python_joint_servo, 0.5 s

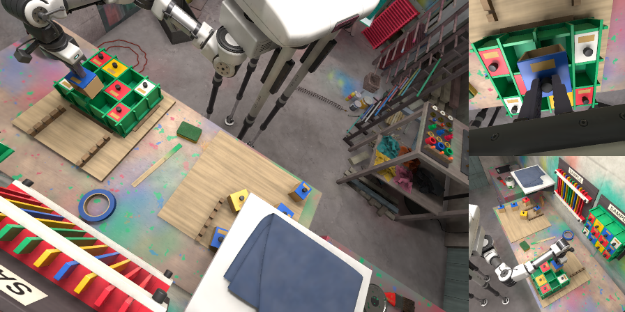R joints 61 111 -79 82 -70 109 -1, 742 -163 1105, -9 -4 -100, 44 -90 0, 17. Torso joints 614. Base. Camera 748 466 1753, -38 -16 -91, -78 59 22
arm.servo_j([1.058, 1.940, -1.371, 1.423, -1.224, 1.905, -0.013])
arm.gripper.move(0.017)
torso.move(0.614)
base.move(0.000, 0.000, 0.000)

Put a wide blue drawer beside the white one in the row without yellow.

arm.servo_j([1.050, 1.918, -1.410, 1.376, -1.260, 1.886, -0.015])
arm.gripper.move(0.000)
